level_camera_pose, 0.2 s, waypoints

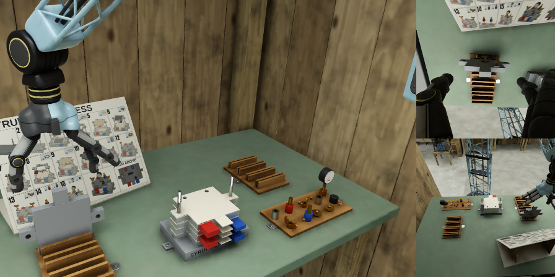R -318 416 704, 1 100 2, 83 -2 56, 141, tips 0 -83 176, 30 123 159, 0 81 179, -30 125 157. Base. Camera 1481, 2 40 91, 100 -6 0
R421604426501600502583498556141t500500500i500500500m500500500r500500500 B500500500

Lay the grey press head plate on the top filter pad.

R421617426501600501583498556134t500503500i500502497m500498500r500501500
